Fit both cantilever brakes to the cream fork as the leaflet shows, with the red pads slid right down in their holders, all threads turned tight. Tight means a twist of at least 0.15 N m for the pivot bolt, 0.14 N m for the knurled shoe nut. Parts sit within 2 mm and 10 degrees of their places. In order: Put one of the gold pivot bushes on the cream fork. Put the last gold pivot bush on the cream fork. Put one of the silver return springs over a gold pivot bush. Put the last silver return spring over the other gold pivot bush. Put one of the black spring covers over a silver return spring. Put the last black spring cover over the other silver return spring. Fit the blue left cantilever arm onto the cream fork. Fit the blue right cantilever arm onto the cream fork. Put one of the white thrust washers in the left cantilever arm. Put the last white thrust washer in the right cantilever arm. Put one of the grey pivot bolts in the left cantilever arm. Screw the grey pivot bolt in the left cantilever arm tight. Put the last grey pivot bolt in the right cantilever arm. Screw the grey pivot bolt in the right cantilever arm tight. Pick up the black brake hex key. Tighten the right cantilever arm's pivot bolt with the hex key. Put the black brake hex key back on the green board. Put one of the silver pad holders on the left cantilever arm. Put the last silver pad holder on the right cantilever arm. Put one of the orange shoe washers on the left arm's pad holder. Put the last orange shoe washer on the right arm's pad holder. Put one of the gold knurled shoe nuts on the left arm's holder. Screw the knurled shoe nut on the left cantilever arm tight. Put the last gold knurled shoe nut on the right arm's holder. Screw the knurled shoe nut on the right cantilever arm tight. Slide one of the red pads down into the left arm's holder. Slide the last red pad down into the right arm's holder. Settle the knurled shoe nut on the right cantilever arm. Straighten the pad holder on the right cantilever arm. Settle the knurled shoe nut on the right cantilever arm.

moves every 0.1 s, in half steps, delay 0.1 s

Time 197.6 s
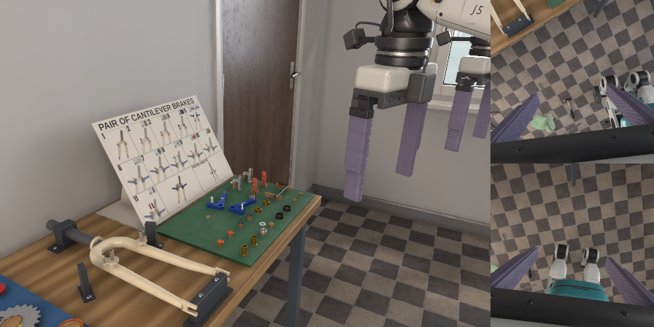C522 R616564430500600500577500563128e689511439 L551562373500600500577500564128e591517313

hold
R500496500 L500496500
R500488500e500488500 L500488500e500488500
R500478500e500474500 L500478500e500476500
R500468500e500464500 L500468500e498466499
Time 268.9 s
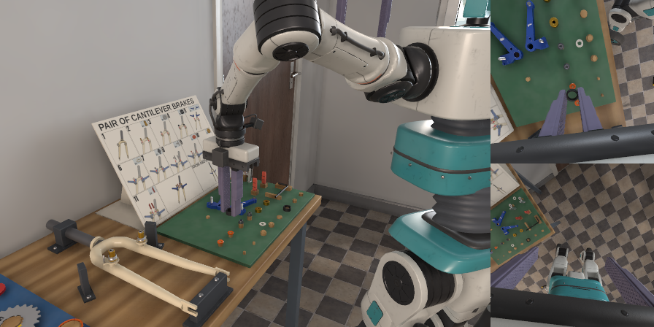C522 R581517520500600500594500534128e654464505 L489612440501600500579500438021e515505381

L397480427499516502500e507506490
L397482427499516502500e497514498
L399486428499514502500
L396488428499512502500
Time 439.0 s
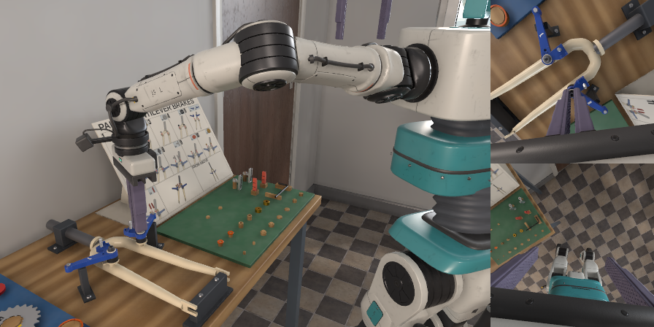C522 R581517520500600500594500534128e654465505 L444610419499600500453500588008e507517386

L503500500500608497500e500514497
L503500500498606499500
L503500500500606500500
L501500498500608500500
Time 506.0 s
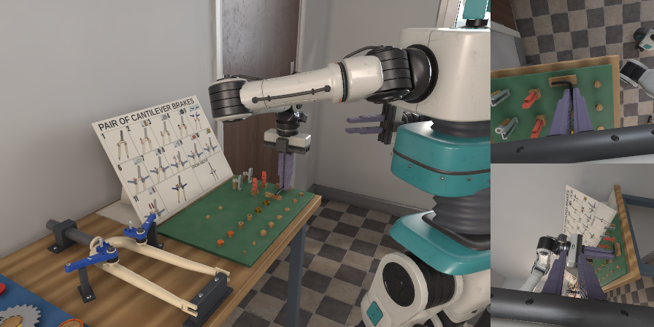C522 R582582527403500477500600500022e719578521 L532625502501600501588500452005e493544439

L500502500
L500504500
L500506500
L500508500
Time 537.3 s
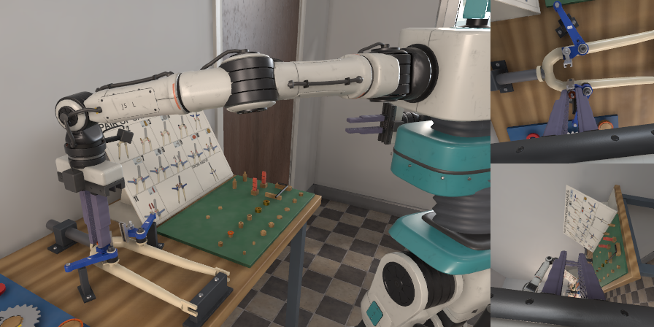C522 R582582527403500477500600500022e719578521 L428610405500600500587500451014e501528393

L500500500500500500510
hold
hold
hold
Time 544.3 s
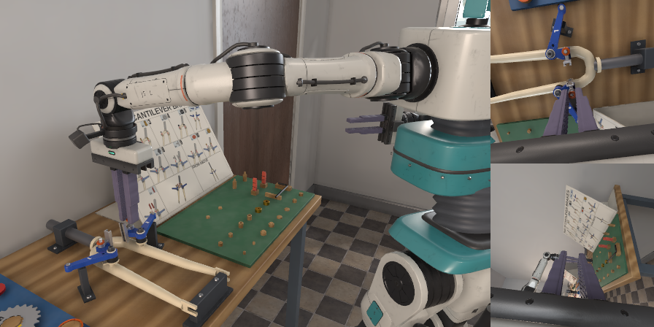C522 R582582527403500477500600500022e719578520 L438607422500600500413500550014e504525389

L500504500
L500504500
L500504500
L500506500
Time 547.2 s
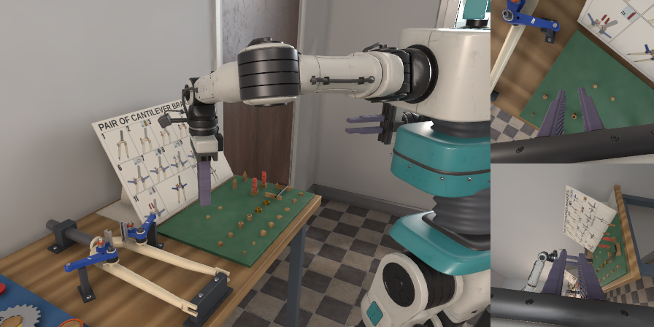C522 R582582527403500477500600500022e719578521 L479610451499600500482500598025e508523383

L599532568500560497500e468512543
L595536567500558497500
L588538563501552498500
L576538551501544498500
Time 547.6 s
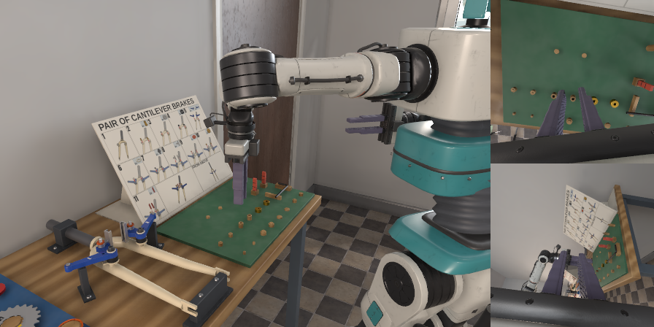C522 R582582527403500477500600500022e719578521 L500618466500600499528501596025e501526393

L553536536501534498500
L529528519500524500500
L511514508
L503504502501502498500
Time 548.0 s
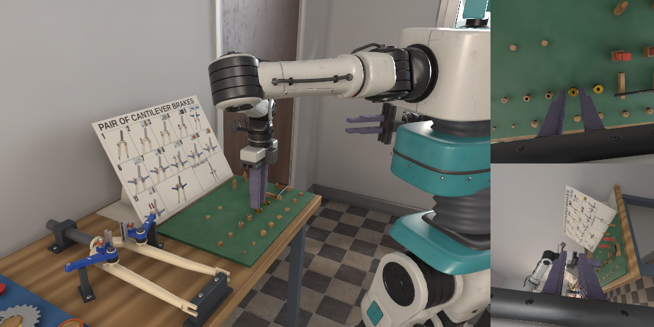C522 R582582527403500477500600500022e719578521 L510625473500600499550501587025e496530405

hold
hold
hold
L500508500
L500518500
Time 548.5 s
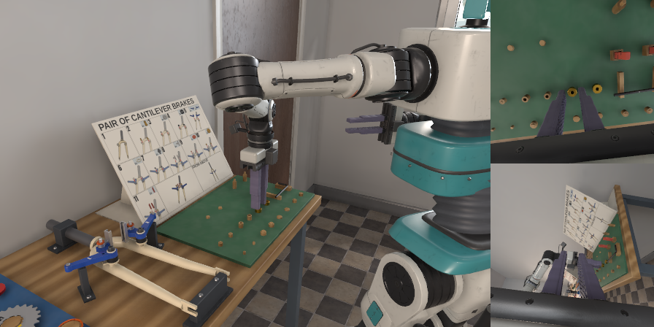C522 R582582527403500477500600500022e719578521 L510625473500600500550500587025e496530404

L500518500
L500512500
L500506500
hold
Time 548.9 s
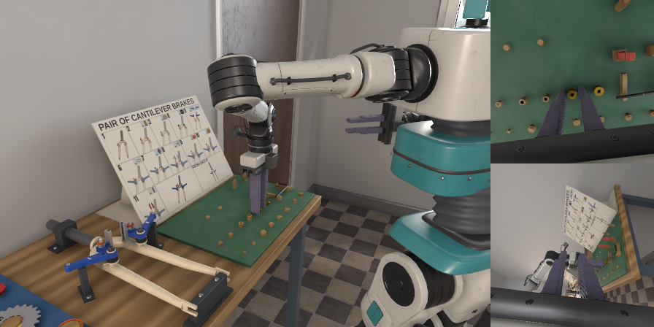C522 R582582527403500477500600500022e719578521 L510628473500600500550500587025e495530405

hold
L500500500500500500475
hold
hold
hold
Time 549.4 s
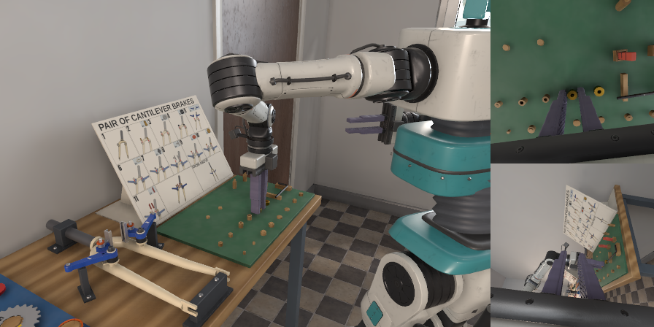C522 R582582527403500477500600500022e719578521 L510628473500600500550500587017e495530406

L500496500
L495480496500502500500
L487460488500506500500
L464446468500516500500
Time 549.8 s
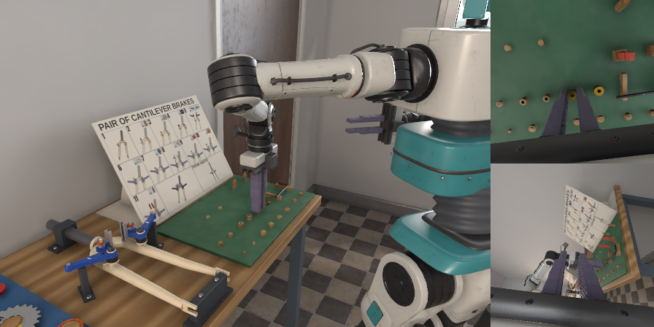C522 R582582527403500477500600500022e719578521 L510626472500600500550500586017e496530404

L440442450500528500500
L422448437500536500500e541480428
L413458429499542502500e542486436
L410466426499548502500e539486447
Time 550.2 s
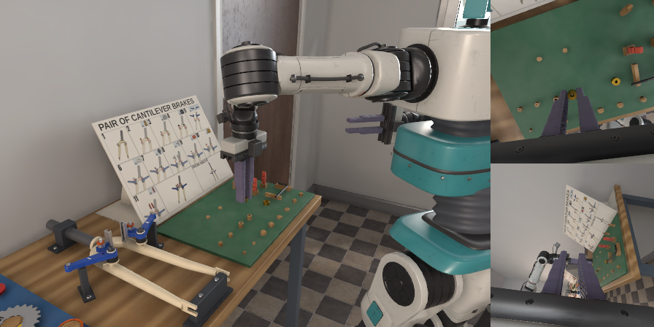C522 R582582527403500477500600500022e719578520 L498614462500600500566499575017e503525390

L409468425499552502500e535490456
L407472424499556502500e528496466
L407476424499558502500
L407480424499558502500
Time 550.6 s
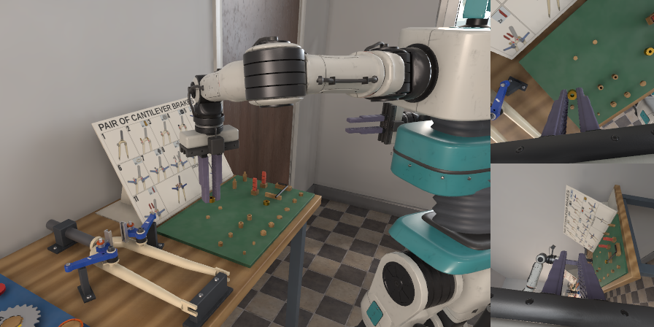C522 R582582527403500477500600500022e719577520 L477607446500600501589499545017e511523380

L407482424499558502500
L407486424499558502500
L405488423499556502500e489512512
L404490424499554502500
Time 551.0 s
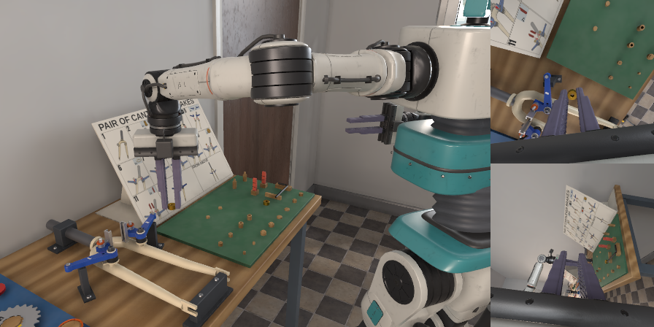C522 R582582527403500477500600500022e719577520 L457603429501600501600499503017e512522379

L406494426499550502500
L411500429498546503500
L420506436498540503500
L442514454498530503500
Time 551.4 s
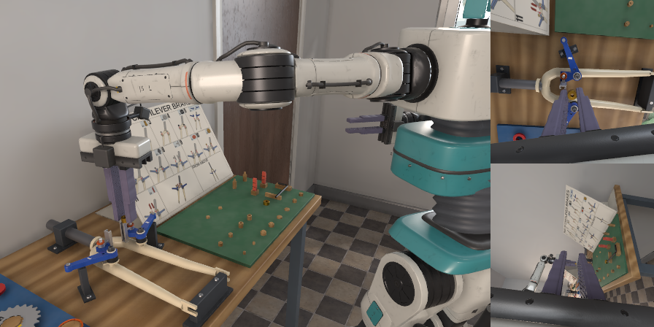C522 R582582527403500477500600500022e719578521 L434602410501600501593499462017e504526389

L466520475498522503500
L483514490
hold
hold
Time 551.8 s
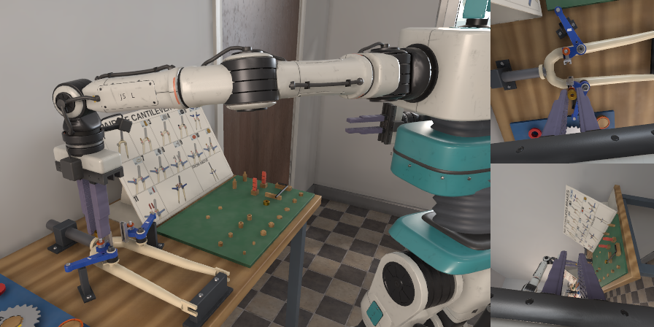C522 R582582527403500477500600500022e719578521 L428605405500600500587500450017e501527393

hold
hold
L502504501
L502508501
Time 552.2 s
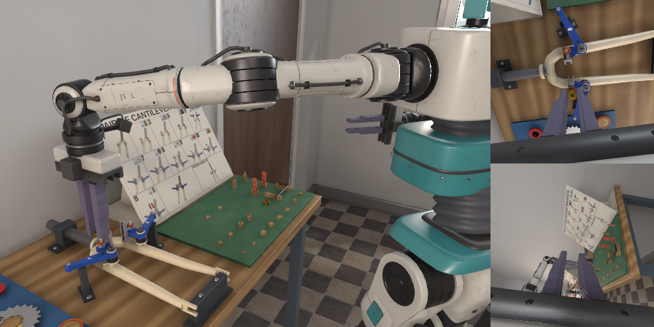C522 R582582527403500477500600500022e719578521 L428605405500600500587500451017e501527393

L502508501
L500506503
hold
L500502500
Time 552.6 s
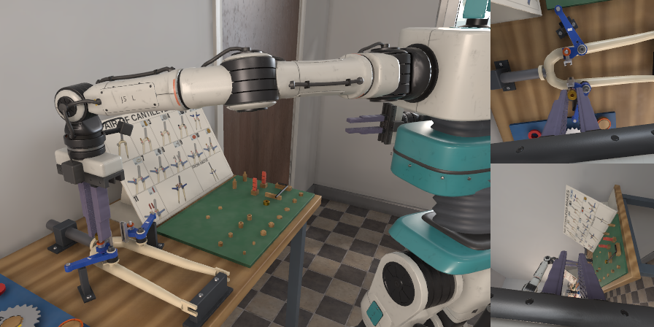C522 R582582527403500477500600500022e719578521 L428606405500600500587500451017e501527393

L500504500
L500504500
L500504500
L500506500
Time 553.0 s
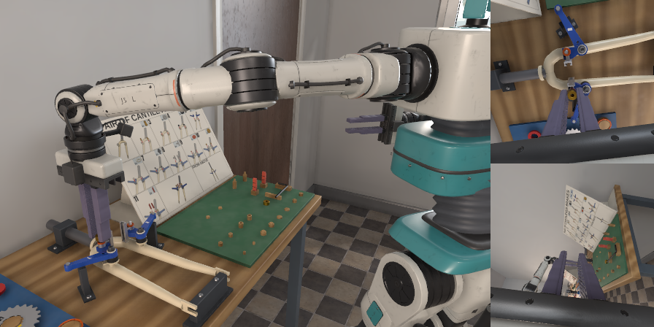C522 R582582527403500477500600500022e719578521 L428607405500600500587500451017e501527393

hold
hold
L498502499501500498510
L498502499503500500506
hold
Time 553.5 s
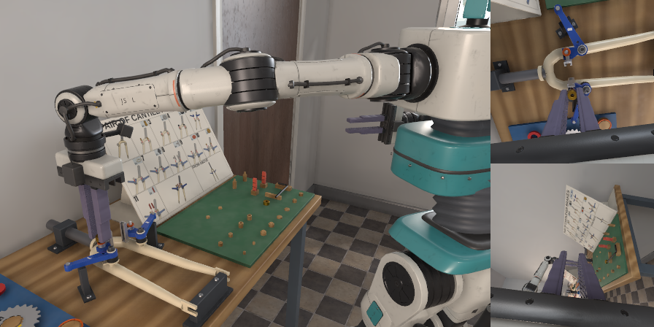C522 R582582527403500477500600500022e719578521 L428607405501600500587499451017e501528393

hold
hold
hold
hold
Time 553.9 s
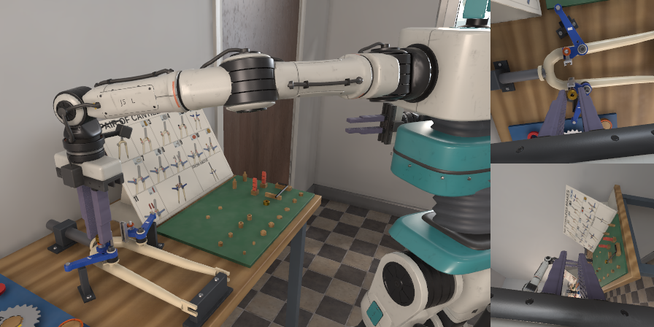C522 R582582527403500477500600500022e719578521 L428608405500600501587500451023e501528393

L500494500
L500490500
L500488500
L500490500498500499500
L500494497496500499500
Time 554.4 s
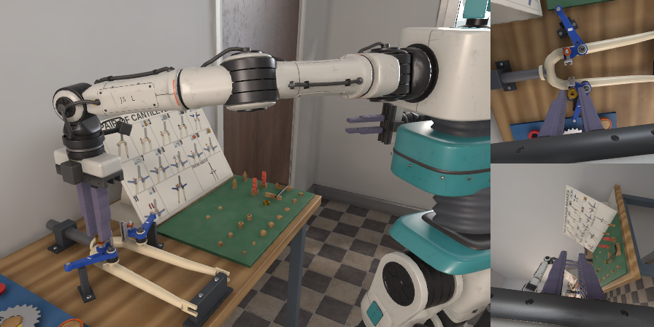C522 R582582527403500477500600500022e719578521 L428606405500600501587500450023e501527393

L497498498494494498500
L498500499496454499500
L500500500497410500500
L500500500498392503500
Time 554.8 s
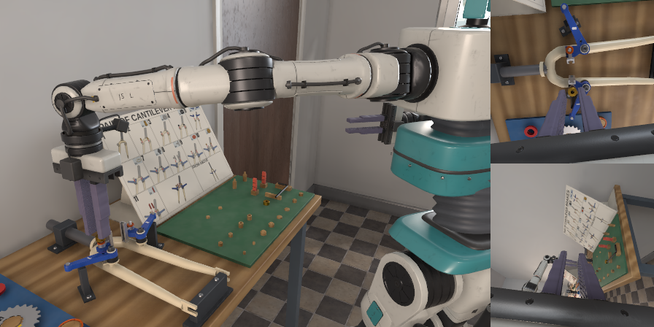C522 R582582527403500477500600500022e719578521 L427605405501600497593498464023e500527395

L500500500498390503500
L500500500499390504500
L500500500499388504500
L500500500499388502500
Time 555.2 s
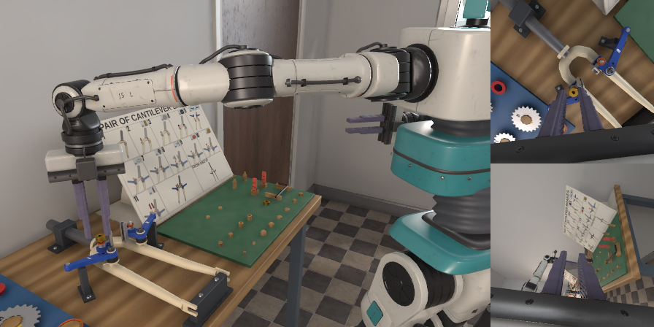C522 R582582527403500477500600500022e719578521 L427605405501600497589501545023e500527395

L500500500499388502500e498506503
L500500500498390503500
L500500500498390503500
L500500500499388504500
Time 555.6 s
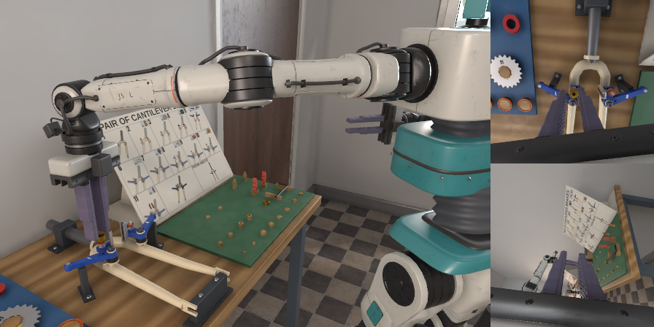C522 R582582527403500477500600500022e719578521 L427605405501600497524503597023e500527395

L500500500499388504500
L501500498500390503500
L500500500500390503500
L499500502498388503500
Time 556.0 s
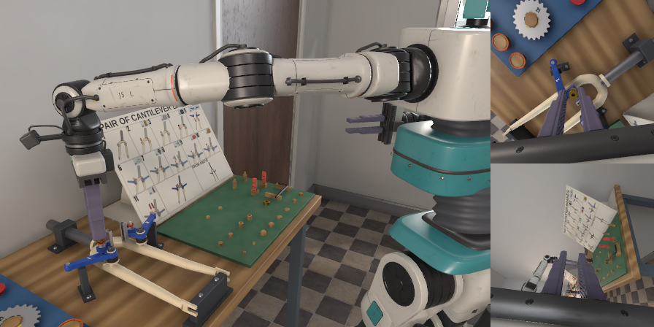C522 R582582527403500477500600500022e719578521 L428605405501600497443503582023e500526395

L499500502498388503500
L500500500498390503500
L501500498499390504500
L500500500499388504500e501504496
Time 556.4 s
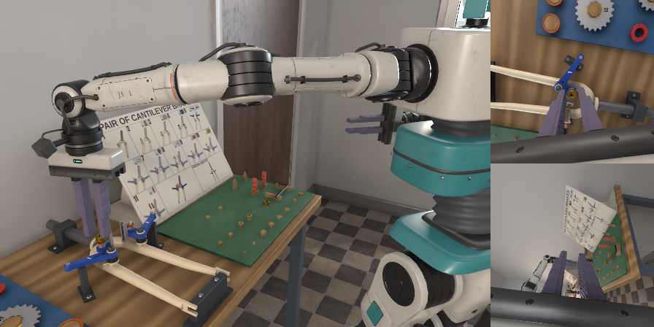C522 R582582527403500477500600500022e719578521 L427605405502600497401502511023e500526396

L500500500500396503500
L500500500499436502500
L500500500
L499500502500498500500
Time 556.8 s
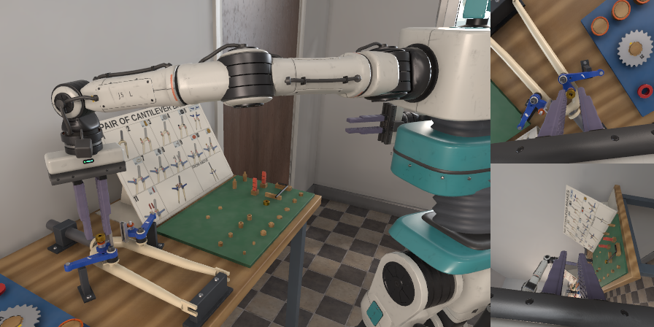C522 R582582527403500477500600500022e719578520 L428605404501600497417499444023e500526395

L500500500
L500500500500500500477
hold
L500500500
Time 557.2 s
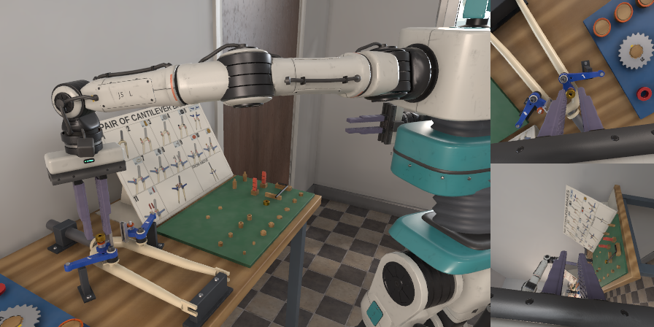C522 R582582527403500477500600500022e719578520 L427605405502600497418499443023e500526395

hold
hold
L500506500
L500512500500508500500
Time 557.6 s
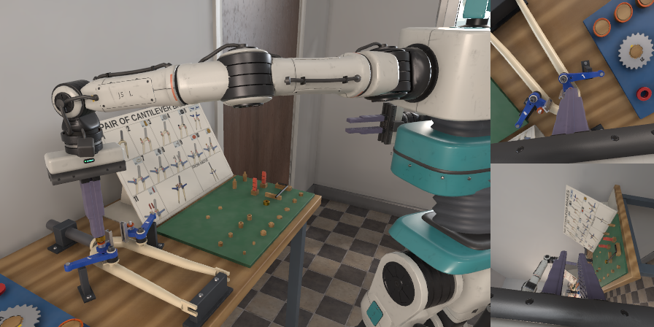C522 R582582527403500477500600500022e719578520 L427605405501600497418499443000e500526396

L500508500501550498500
L501504498502592497500
L501506498501610496500
L502506497500614497500
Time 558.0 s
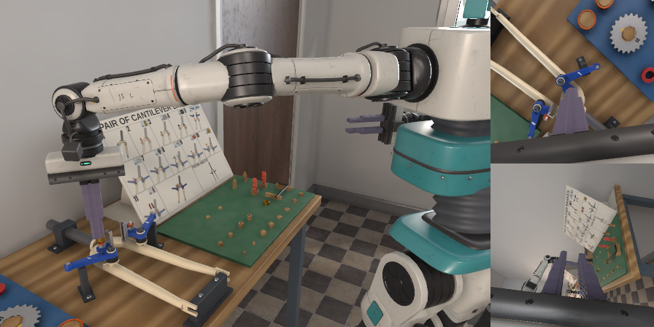C522 R582582527403500477500600500022e719578520 L427606405501600498401501486000e500526396

L502506497500616497500
L501506496501616496500
L502506494499616494500
L500506493498614496500
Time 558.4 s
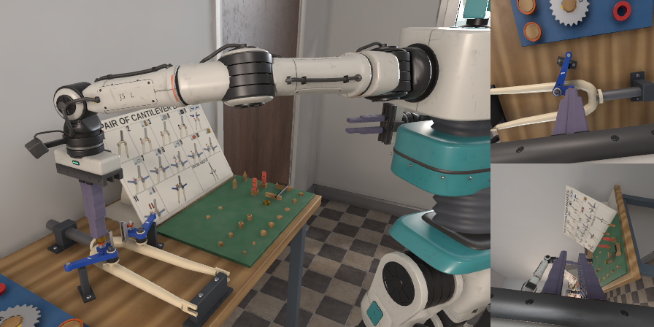C522 R582582527403500477500600500022e719578520 L427606406501600498419502559000e500526395

L500506493500614497500
L500506493500616497500
L500506493498616496500
L499506492498614496500
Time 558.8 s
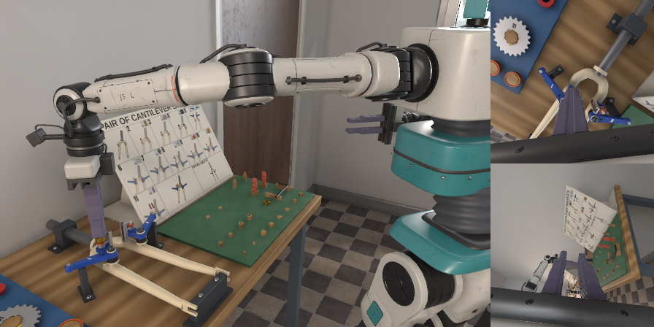C522 R582582527403500477500600500022e719578520 L428606406501600498494502600000e500526395

L499506492500614497500e501508496
L499504492500614497500
L498506493500614497500
L498506493500616497500
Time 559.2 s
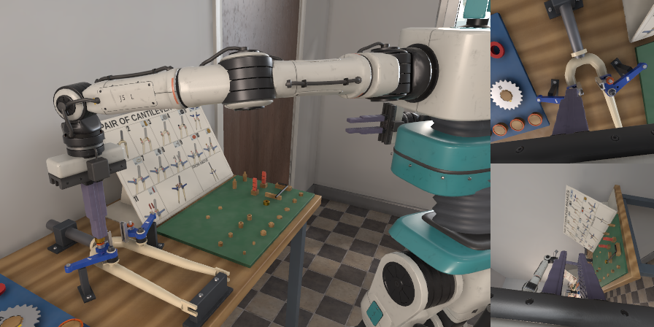C522 R582582527403500477500600500022e719578521 L428606405501600498572500569000e500527395

L498504493501616498500
L496504495501614498500
L496506495500614497500
L498506496500616497500
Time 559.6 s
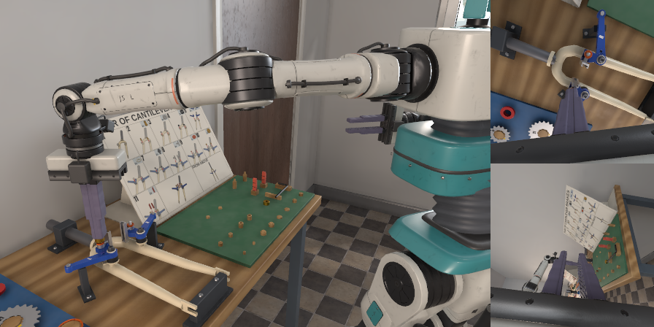C522 R582582527403500477500600500022e719578521 L428606405502600498598498479000e500528395

L498506496501616498500
L497504498501608498500
L497504498501566498500
L497504498500524500500
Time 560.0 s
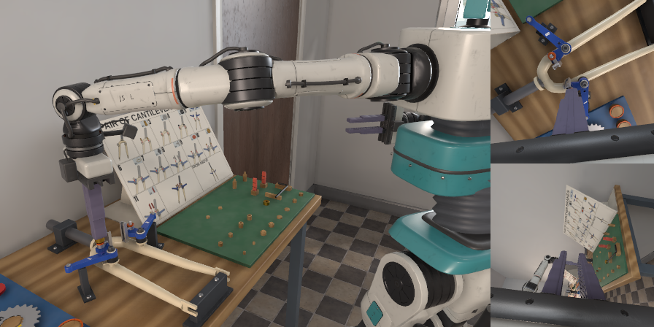C522 R582582527403500477500600500022e719578521 L428606405502600497552497415000e500528395

hold
hold
L497498498
L497494498499490502500
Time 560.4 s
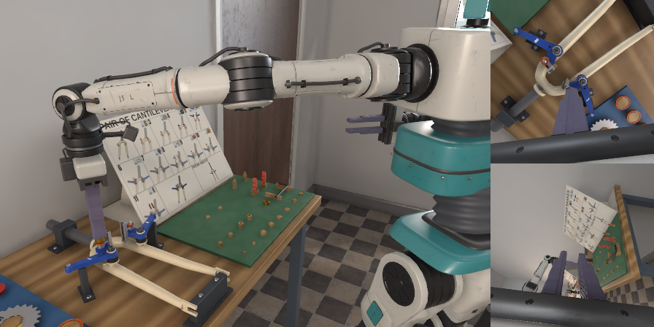C522 R582582527403500477500600500022e719578521 L428606405502600497548497412000e500528395

L500494500499450502500
L502496501499408502500
L500500500498390503500e501504498
L500500500498386503500
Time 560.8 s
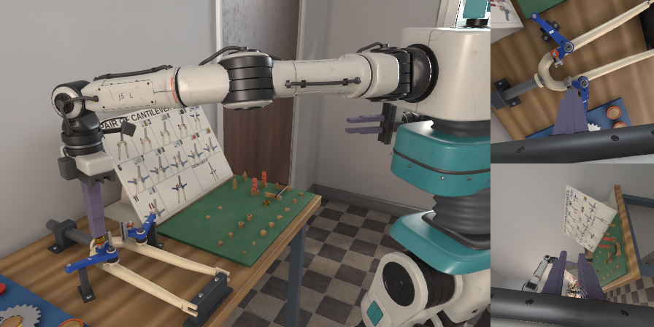C522 R582582527403500477500600500022e719578521 L428605405502600497583497444000e500528395

L500500500499386504500
L500500500498386503500
L500500500498386503500
L499500502499386504500
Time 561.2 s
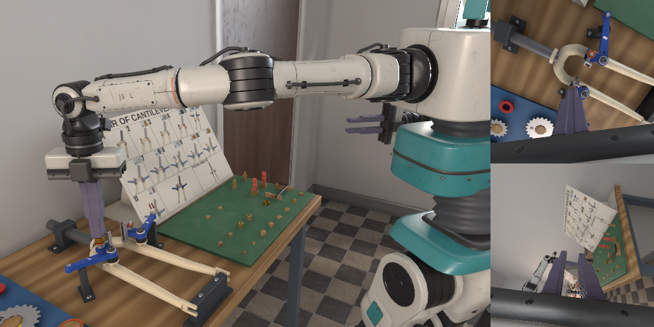C522 R582582527403500477500600500022e719578521 L428605405501600497596500528000e500527395

L500500500499384504500
L501500498499384502500
L500500500499386502500
L499500502498386503500
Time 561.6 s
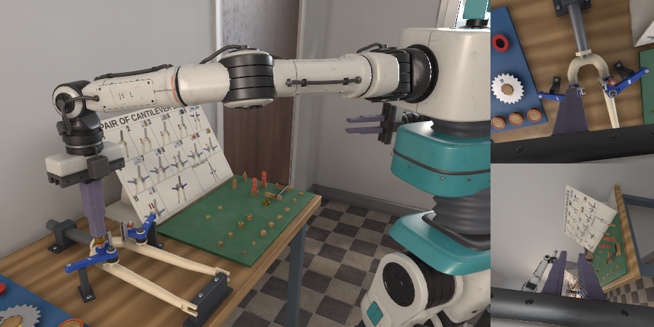C522 R582582527403500477500600500022e719578521 L428605405501600497539502592000e500527395

L500500500499386504500
L500500500499386504500e501504496
L501500498498386503500
L499500502498386503500
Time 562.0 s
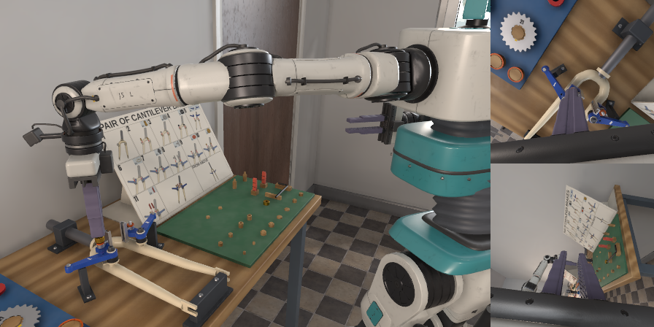C522 R582582527403500477500600500022e719578521 L428605404501600497464503593000e500527395

L500500500498386503500
L500500500499386504500
L500500500499386504500
L500500500499386504500
